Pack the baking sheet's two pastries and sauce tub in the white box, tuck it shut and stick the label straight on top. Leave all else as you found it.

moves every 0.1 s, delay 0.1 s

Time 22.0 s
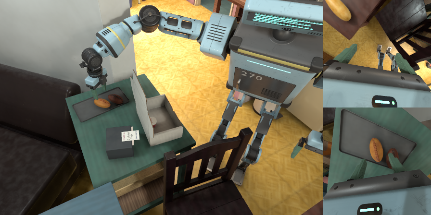C546 R422694458496600502538500592063e485615497 L629675350500600500413500550110e699653351

hold
hold
R500504500500500500497
R500509500500500500496
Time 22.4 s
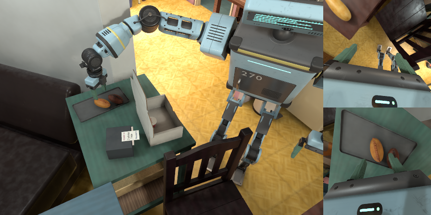C546 R421694458495600502539500592062e485615497 L629675350500600500413500550110e699653351

R500517500
R499523500500501500497
R498527500
R499528499
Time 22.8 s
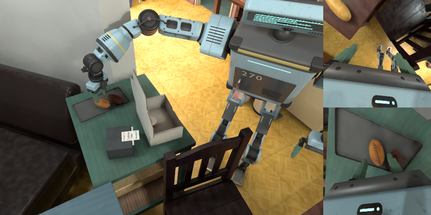C546 R421702458496600502540500592056e485618495 L629675350500600500413500550110e699653351

R499524500
R499518500500500500497
R500511501500500500496
R500506500
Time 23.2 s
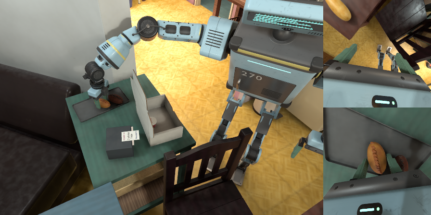C546 R421712458496600502540499592052e483624492 L629675350500600500413500550110e699653351

R500503500500500500497
hold
R500500500500500500497
hold
